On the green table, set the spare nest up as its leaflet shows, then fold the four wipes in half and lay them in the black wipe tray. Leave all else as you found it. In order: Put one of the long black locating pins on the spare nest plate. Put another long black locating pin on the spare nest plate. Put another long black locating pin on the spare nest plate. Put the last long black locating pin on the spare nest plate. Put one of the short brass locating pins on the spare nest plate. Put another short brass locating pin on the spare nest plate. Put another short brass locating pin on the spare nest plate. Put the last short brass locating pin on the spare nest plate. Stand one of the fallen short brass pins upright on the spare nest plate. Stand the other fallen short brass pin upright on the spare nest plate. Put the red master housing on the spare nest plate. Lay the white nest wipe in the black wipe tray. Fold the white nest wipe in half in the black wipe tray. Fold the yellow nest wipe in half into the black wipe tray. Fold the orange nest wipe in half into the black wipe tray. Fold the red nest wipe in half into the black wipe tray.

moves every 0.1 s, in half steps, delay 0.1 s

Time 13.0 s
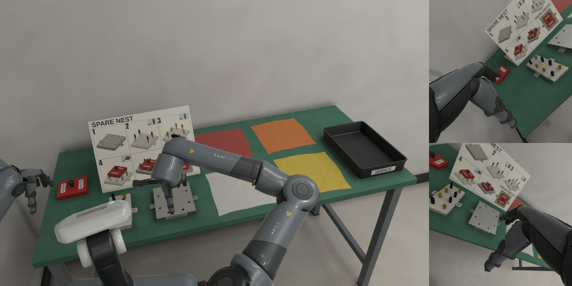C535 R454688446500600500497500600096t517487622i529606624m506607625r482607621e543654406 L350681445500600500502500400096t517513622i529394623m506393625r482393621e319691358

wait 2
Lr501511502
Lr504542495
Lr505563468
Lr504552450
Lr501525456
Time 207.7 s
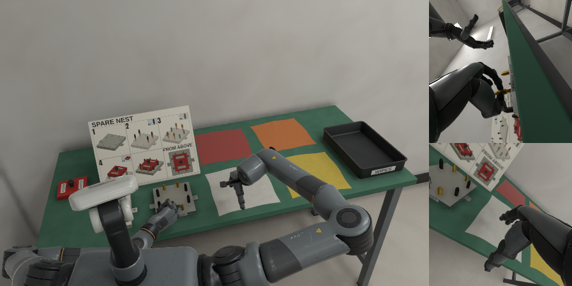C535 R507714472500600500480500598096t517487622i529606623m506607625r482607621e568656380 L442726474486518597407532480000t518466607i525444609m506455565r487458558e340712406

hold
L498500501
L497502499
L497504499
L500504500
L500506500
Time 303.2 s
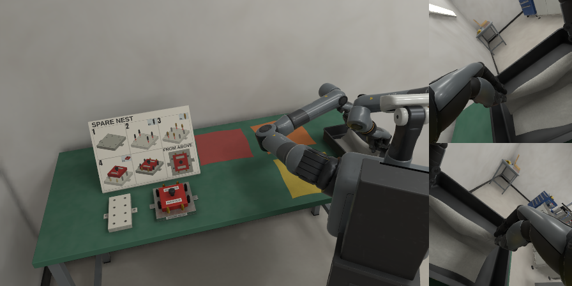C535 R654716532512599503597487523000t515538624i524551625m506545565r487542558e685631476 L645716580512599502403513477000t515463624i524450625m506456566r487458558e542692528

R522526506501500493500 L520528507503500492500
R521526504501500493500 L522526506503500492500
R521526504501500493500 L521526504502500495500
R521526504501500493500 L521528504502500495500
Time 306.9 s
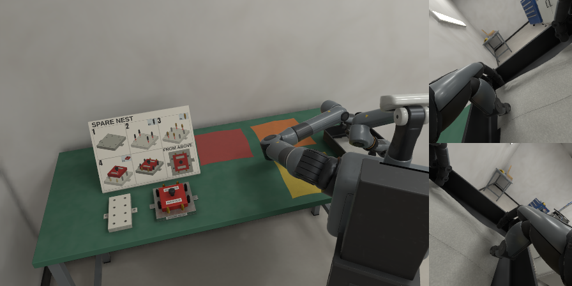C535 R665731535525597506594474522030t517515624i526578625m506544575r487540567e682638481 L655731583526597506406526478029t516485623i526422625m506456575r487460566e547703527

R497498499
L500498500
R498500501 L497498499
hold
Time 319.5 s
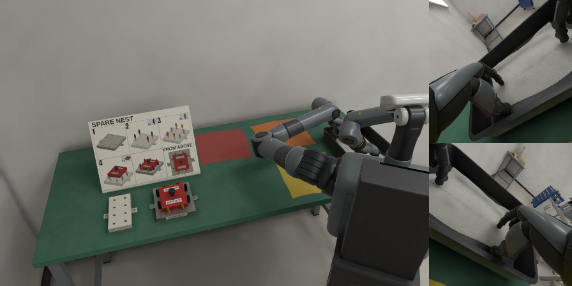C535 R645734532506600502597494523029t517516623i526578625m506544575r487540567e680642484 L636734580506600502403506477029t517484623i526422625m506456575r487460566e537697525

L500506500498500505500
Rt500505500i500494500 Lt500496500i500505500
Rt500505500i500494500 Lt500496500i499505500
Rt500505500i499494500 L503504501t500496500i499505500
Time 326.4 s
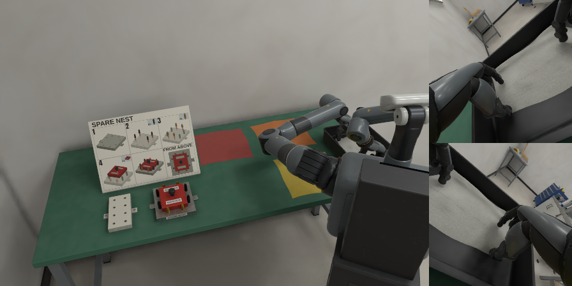C535 R651733534502600500597498523037t517509624i527583625m506543575r487540567e687641482 L643733582502600501403502477037t517491623i527418625m506457575r487460567e545697528

R500508500 L499508498e498496501
R497508499 L499506498
R497506499 L498504501
L500506500
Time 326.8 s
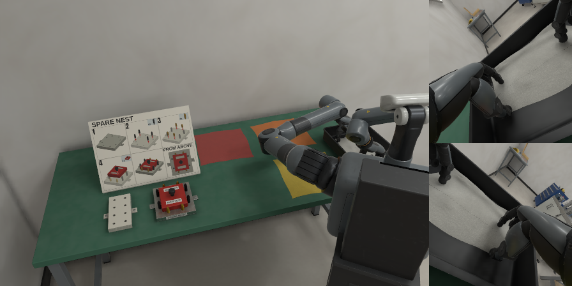C535 R651734534502600501597498523037t517510624i527583625m506543575r487540567e686641482 L643734582502600501403502477037t517491623i527418625m506457575r487460567e545697528

R500506500 L500506500499500503500
R500506500498500501500
hold
hold
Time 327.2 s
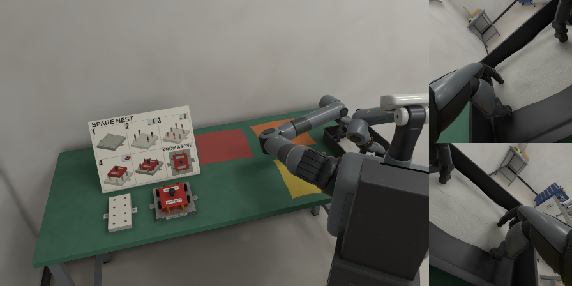C535 R651734534501600500597499523037t517511624i527583625m506543575r487540567e687642482 L643734582501600501403502477037t517491623i527418625m506457575r487460567e545697528

Rt500505500i499494500 Lt500495500i500506500
Rt500510500i499489500 Lt500490500i499511500
Rt500501500i500498500 Lt500489500i499511500
Rt501506500i500495500m500500499r500500499 L498506501t500499500i500502500
Rt500511499i499491499m500500497r500500497 Lt500494500i499507499m500500498r500500498
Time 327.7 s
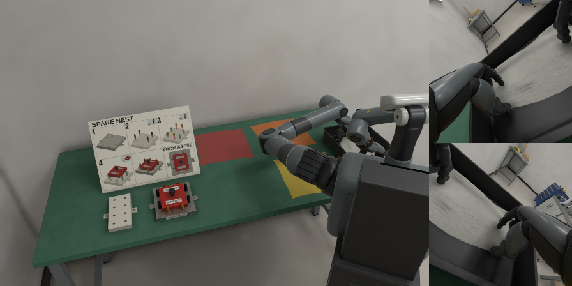C535 R651734534501600500597499523029t517515624i526577625m506543575r487540567e687642482 L643734582502600501403502477026t517483623i526425625m506457575r487460567e545697528

Rt501514498i499488498 Lt500490499i499512498m500500497r500500497
R500506500500500500500t501514498i499488498m500500497r500500497 L498506501t501487498i499513497r500500497
Rt501511498i499490498m500500497r500500497 L497506499t500489498i499511498m500500497r500500497
R497504499t500509499i499492499m500500497r500500497 L497504499t500493499m500500497r500500497
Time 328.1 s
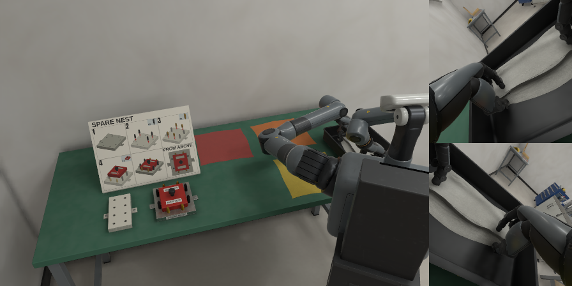C535 R651734534501600500597499523011t517527622i525565623m506543572r487540563e686642482 L643734582501600500403501477009t518472622i525437623m506457572r487460564e545697528

Rt500504500i500496500m500500497r500500497 L497502499t500498500i500501500m500500497r500500497
R497502499t500501501i500500501m500500497r500500497 L496502500i500499501m500500497r500500497
R497502499m500500497 L496502500t500502501i500498501m500500497
Rt499498501r500501499 Lt500503501i500498501r500499499
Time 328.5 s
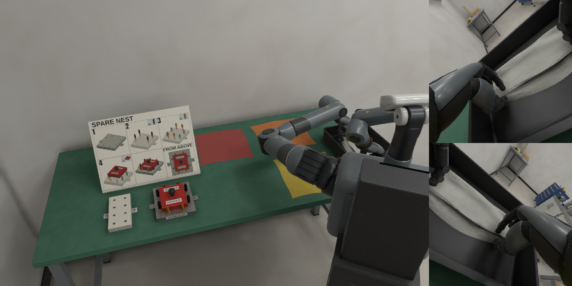C535 R650735533501600500597499523003t518533622i525560623m506544568r487540560e686642482 L642734581501600500403501477004t517469622i525439623m506456569r487460561e544697528

R496502500i500501501m500501499 L496504500i500498501m500499500r500499500
Ri500502501m500500501r500501502 Lm500500502r500499502
R497504499t500497501m500500503r500500503 Li500498501m500500503r500500503
Rm500500504r500500503 Lt499502501m500500503
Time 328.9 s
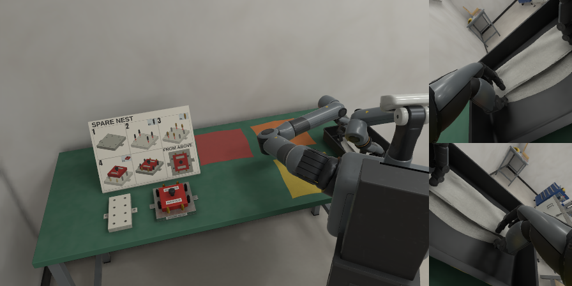C535 R650734533501600501597499523005t517532623i525561624m506544567r487541560e686642482 L641734581501600501403501477008t517471623i525438624m506456569r487459561e544697528

Rr500500503 Lr500500502
Rm500500503 Li500498501m500500502r500500502
Rr500499502 Lt500501500m500500502
Rm500500502 L498506501i500499501
R498504501t499495501i500504501r500500501 Lt500503501i500496501m500500501r500500501
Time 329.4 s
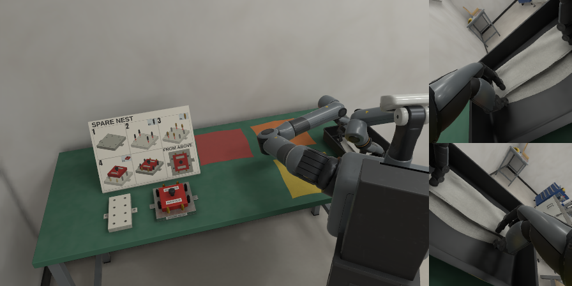C535 R650734533501600501597499523005t517532623i525562624m506544572r487541564e686642482 L641734581501600500403501477009t517472623i525438624m506456572r487459564e544697528

R497504499t499483502i501516502m500500502r500500502 L498506501t500514502i502484502m500500501r500500502
R497504499t500470502i503529502m500500502r500500502 L496506500500500500500t500526501i503472501m500500502
R496506500t500469500i503530500m500500502r500500502 Lt500528499i503470500m500500502r500501502
Rt500473498i502525498 L496508502t500523498i502475498
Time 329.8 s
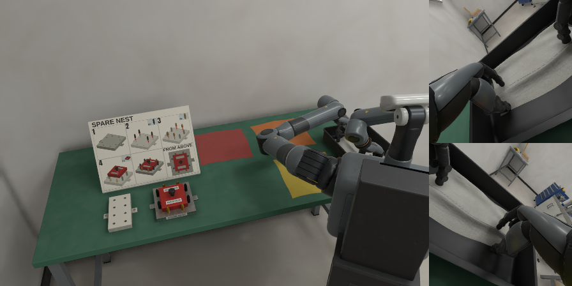C535 R649734533501600501597499523042t517507625i527586626m506544574r487540566e685642483 L641734581502600501403502477041t517492625i527414626m506456574r487459566e543697527

R496506502t500482497i501516497r500500501 L496508502t500518497i502483497
R496504500t500488497i501510498 Lt500513498i501490498
L496504500t500508498
R497500499t500498499i500502500 L494502500i500500501
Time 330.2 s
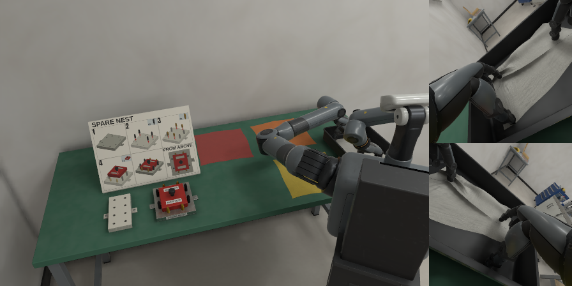C535 R648735533501600500597499523068t517489622i529603623m506544575r487540567e685642483 L640735581501600500403501477067t517510622i529397623m506456575r487460567e542697527

R497500499t500505501i500499500 Lt500499500i500505501
R496500500t500507502i500497501 L496502500t500490502i499513502m500500499r500500499
R496500500t500507502i499496501 L496502500t500484503i499517502m500500497r500500497
Ri499495501 L496502500t500482503i499517502
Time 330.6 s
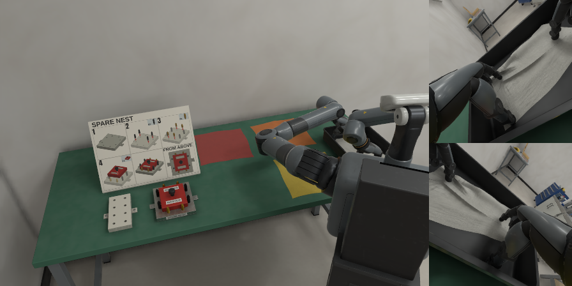C535 R647735533501600500597499523062t517494623i529601624m506544575r487540567e684642483 L639734581501600501403501477055t517503624i528407625m506456573r487460566e542696527

R498502501t500504501i499495501 Lt500489501i500509501m500500497r500500497
R500502500499500498500i499495501 Lt500496500i500503500m500500497r500500497
R503502501 L503508501499500498500t500500499i500499499m500500497r500500497
R505502502t500503500i499497501 L505508502t500501499i500498499m500500497r500500497
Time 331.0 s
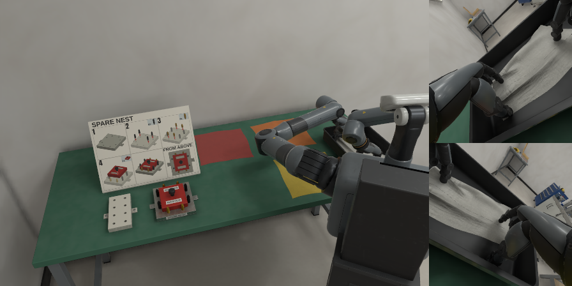C535 R647735533502600500597498523058t517496624i528596625m506544575r487540567e684642483 L639734581502600501403502477043t517495625i527415626m506456570r487460562e541696527

R508504503 L507508501i500499500r500499499
R510504502 L508506503t500498500m500500501
R510504502 L508506503r500499502
R508504503 L508506503t500498500m500500503
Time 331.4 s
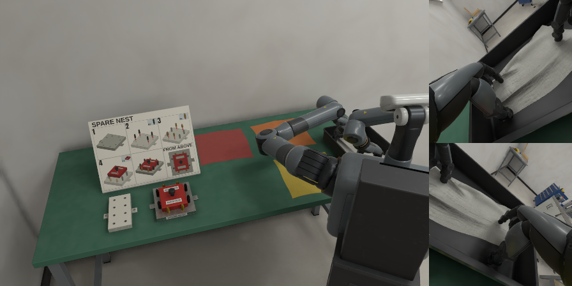C535 R649734533502600500597498523055t517497623i528594626m506544575r487540567e685642483 L640734581502600500403502477045t517497624i527414626m506456569r487459561e543697527

R508504503i500501499 L508506503r500500502
R508504503 L508506503t500499500m500500502r500500502
Li500499499m500500502
Rt501501501i500501500 Lr500500502
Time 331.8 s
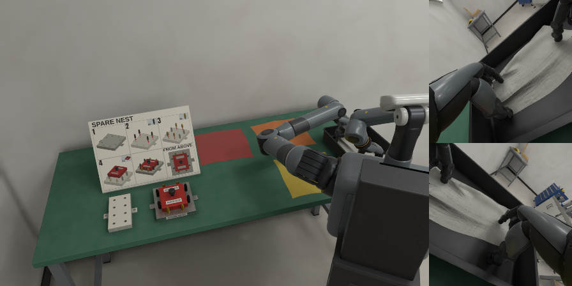C535 R650734533502600500597498523056t516497623i528594625m506544575r487540567e685642483 L642734581502600500403502477045t517497624i527415626m506456571r487459563e544697528

Ri500501500
R502504499501500497500i500501500 Lt500498500m500500501
R500504500i500501500
hold
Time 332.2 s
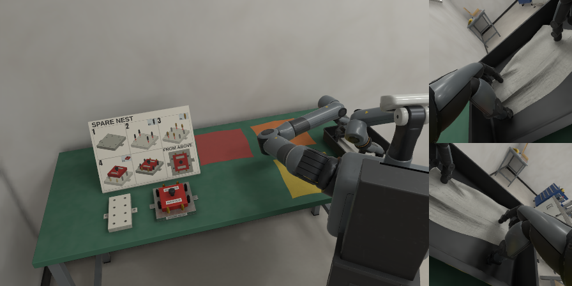C535 R650734533502600501597498523057t517497624i528595625m506544575r487540567e685642483 L642734581502600500403502477046t516497623i527414625m506456573r487459565e544697528

hold
R501502502500500500500t501502500 L501504502i500501500
R501498502 L501500502i500500501r500501501
R503492501498500501500 L501494502i500499500m500500501
R502486499t500500499 L500488500i500499500m500500502r500500502
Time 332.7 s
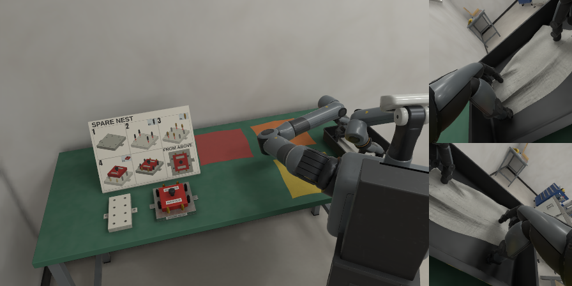C535 R650734533502600501597498523055t518499624i528596625m506544575r487540567e686641482 L642734581502600500403502477045t517496623i527414625m506456573r487460565e544697528

R507486501t499498499 L500484500500500500500r500500501
R512490503 L497484499501500502500
R516496506 L495486498
R516498506t500499500e507494495 L493490499
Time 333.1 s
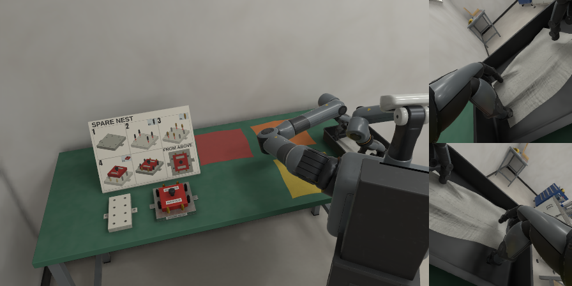C535 R651732534501600500597499523056t517498623i528596625m506544575r487540567e687640481 L641731581501600500403501477044t517495623i527413625m506456575r487460567e544696528

R512498503e505494496 L493494499
R507498501e503496497 L494496496
R504500500 L497498497
hold
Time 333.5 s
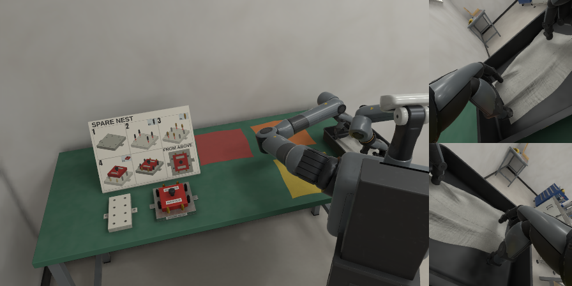C535 R654731535501600500597499523057t517497623i528596625m506544575r487540567e688640481 L640730581501600501403501477044t517495623i527413625m506456575r487460567e542695528

hold
hold
Rt500505500i500496500
Rt500510500i499491500
Rt500514500i499487500
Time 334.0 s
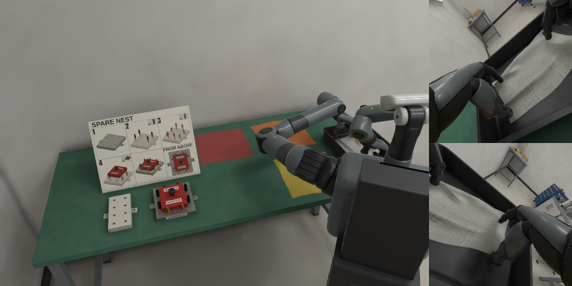C535 R654731535501600500597499523056t517498623i528595625m506544575r487540567e688640480 L640730581501600501403501477044t517495623i527413625m506456575r487460567e542695528

Rt500513500i499488500
Rt500502500i500498500
R500500500t500505500i500495500m500500499r500500499
Rt500501500i500498500m500500501r500499500
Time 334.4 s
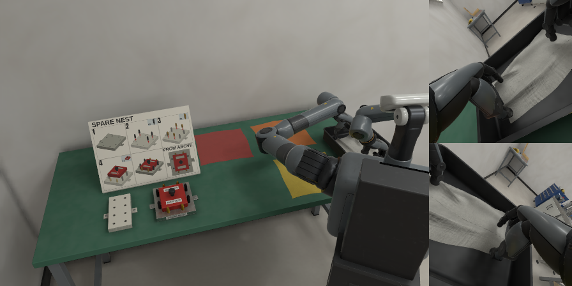C535 R654731535501600500597499523037t517510623i527583625m506544575r487540567e688640481 L640730581501600501403501477044t517495623i527413625m506456575r487460567e542695528

Rt500503500i500495500r500499500
Rt500503500i500497500m500500501r500500501
Ri500496500m500500499r500501500
Rt500501500i500499500m500500499
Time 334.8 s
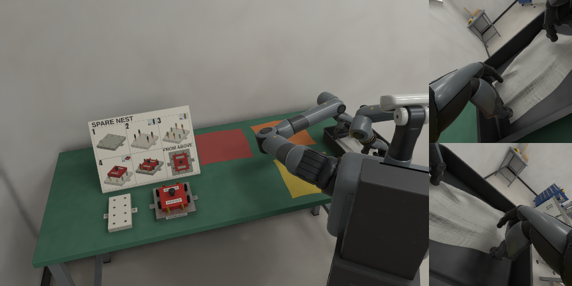C535 R654731535501600500597499523032t517513623i526578625m506544575r487540567e688640481 L640730581501600501403501477044t517495623i527413625m506456575r487460567e542695528

Rt500502500i500497500
Rt500501500i500501500
Ri500501500
Ri500501500
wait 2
R500500500 Lt500495500i499506500
Lt500490500i499511500
L499500498t500498500i500503500
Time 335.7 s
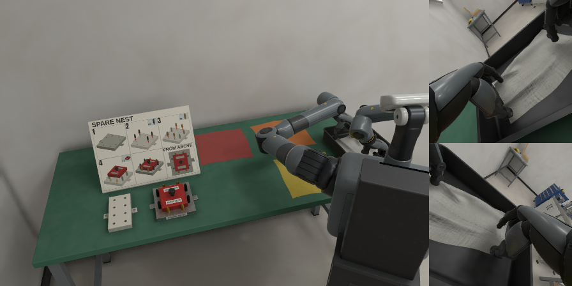C535 R654731535501600500597499523029t517516623i526577625m506544575r487541567e688640481 L640730581501600501403501477040t517493623i527416625m506456575r487460567e542695528

Lt501494500i500506500m500500498r500500498
Lt500499500i500503500m500500499r500500501
Lt500498500m500500501r500500501
Lt500497500m500500501r500500501
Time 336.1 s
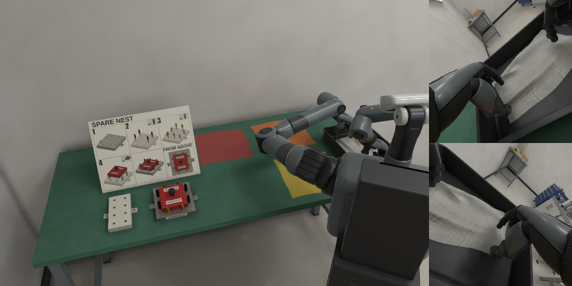C535 R654731535501600500597499523029t517516623i526577625m506544575r487541567e688640481 L640730581501600501403501477032t517487624i526423625m506456574r487460566e542695528

Lt500499500i500503500
Lt500493500i499507499m500500498r500500498
Lt500499500i500501500m500499500r500500499
L498500501t500499500i500497500m500500501r500500501
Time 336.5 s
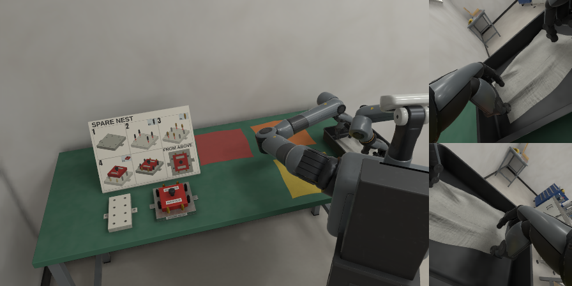C535 R654731535501600500597499523029t517516623i526577625m506544575r487541567e688640481 L640730581501600501403501477025t517484624i526428625m506456574r487460566e542695528

R502500499 L496500500m500500501r500500501
R503502501 L494500496
R503502501 L493498494
R503502501 L491498495
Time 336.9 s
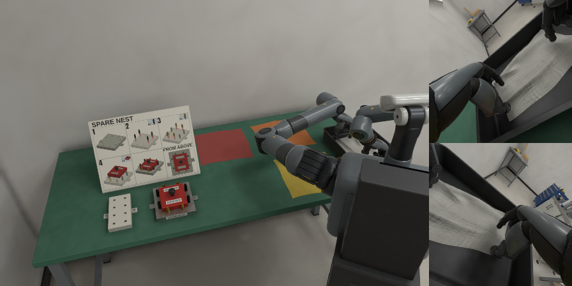C535 R655732535501600500597499523029t517516623i526577625m506544575r487541567e688640481 L638730580501600501403501477028t517484624i526424625m506456575r487460567e541695527

R502502499 L491500495
R502504499 L493502494
R502504499 L494502496
R500504500 L495506498
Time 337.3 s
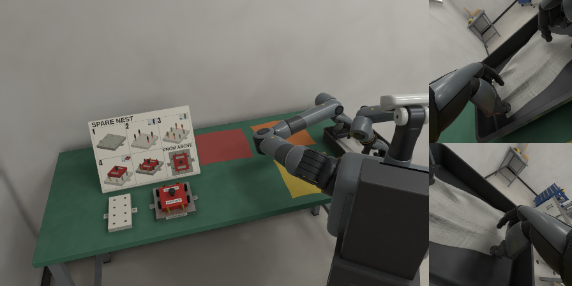C535 R655732535501600500597499523029t517516623i526577625m506544575r487541567e689640481 L637730579501600501403501477028t517484624i526424625m506456575r487460567e539695526

R500506500 L497508499
R500506500 L500510500
R500504500 L500510500
R500504500 L500510500
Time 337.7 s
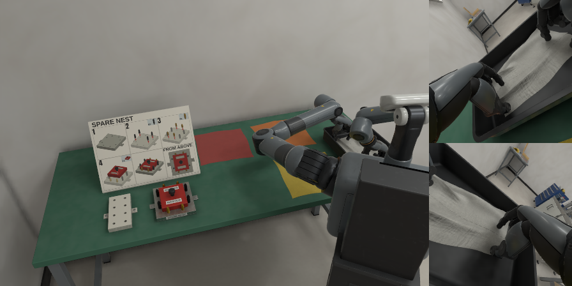C535 R655734535501600500597499523029t517516623i526577625m506544575r487541567e688641481 L636732579501600500403501477028t517484624i526424625m506456575r487460567e539695526

R500504500 L499510498
R500504500 L499510498
R502506499 L500508500
L500506500
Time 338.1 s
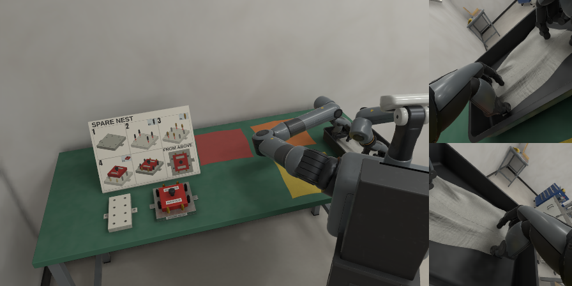C535 R655734535501600500597499523029t517516623i526577625m506544575r487541567e688641481 L636734579501600501403501477028t517484624i526424625m506456575r487460567e539696526

hold
L500504500
R500506500
L501504502498500501500
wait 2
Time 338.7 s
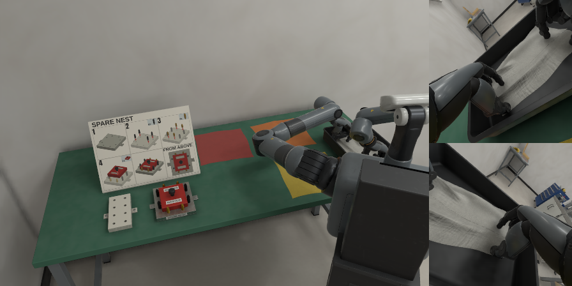C535 R655734535501600500597499523029t517516623i526577625m506544575r487541567e688641481 L636734579501600500403501477028t517484624i526424625m506456575r487460567e539696526

R497506499t500493501i501506500 L500504500t500494500i500504500
R495506498t499486501i501514500
R493506499t500480500i502519500 Li500505500
R492506497t500481498i501512499 Lt500495500i500504500
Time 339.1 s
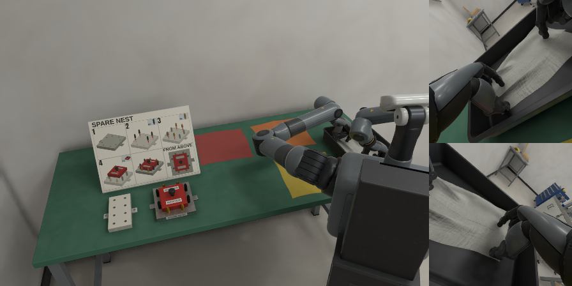C535 R654734535501600500597499523046t516505624i527590625m506544575r487541567e688641481 L636734579501600500403501477022t517480624i526427625m506456575r487460567e539696526

R492506497t500486498i500503500 Li500504500
R493504499t500495499 Lt500500499i500501500
R493502499t500510501i499491501m500500499r500500499 Lt501494499i500506499m500500499r500500499
R493504499t501519502i499486501m500500497r500500497 Lt501488497i499511497m500500497r500500497
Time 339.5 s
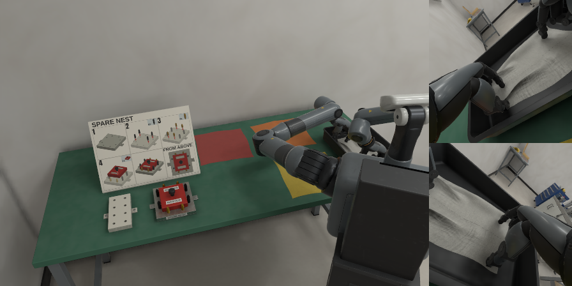C535 R653734535501600500597499523058t516494623i528593625m506544574r487541567e687641482 L636734579501600500403501477018t517478623i526430625m506456575r487460567e539696526

R493504499t501521501i499484500 Lt501484497i499515496
R493504499m500500497r500500497 Lm500500497r500500497
R495506498m500500497r500500497 Lm500500497r500500497
R496506500t501509499i500495499m500500497r500500497 Lt500498500i500501501m500500497r500500497
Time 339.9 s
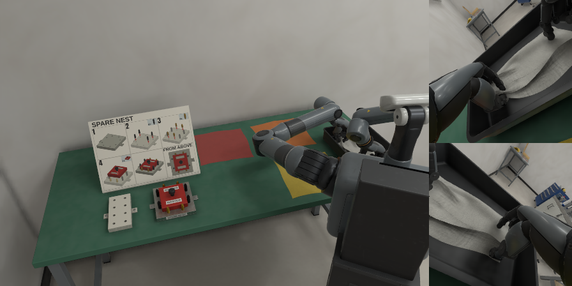C535 R651734534501600500597499523033t517512624i526577625m506544571r487541563e686641482 L636734579501600500403501477000t517465621i524443621m506456572r487460563e539697526

Rt501506499i500497499m500500497r500500497 Lt500501501i500498502m500500497r500500497
R500506500t500505499m500500497 Lt500502501m500500497r500500497
R502506499i500499500r500501499 Li500498501m500500497r500499498
Rt500502500m500500501r500501501 Lt500502501i500498501
